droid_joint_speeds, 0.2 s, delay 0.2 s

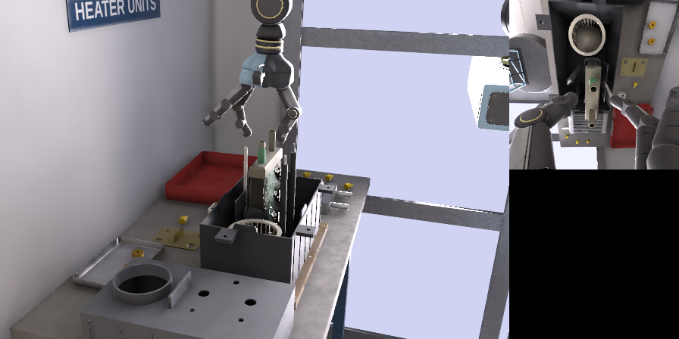R joints -12 32 -2 122 1 24 9, 607 97 308, 4 0 -100, 100 0 4, 57, tips 0 -41 176, 30 125 157, 0 39 178, -30 124 157. Torso joints 657. Base. Camera 276 1221 651, 28 -89 -35, -95 -30 2

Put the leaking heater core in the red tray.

[0.00, 0.00, 0.00, 0.00, 0.00, 0.00, 0.00, 0.63, 0.000, 0.000, 0.000, 0.000, 0.000, 0.000, 0.000, 0.000, 0.000, 0.000, 0.000, 0.000, 0.000, 0.000, 0.000, 0.00]
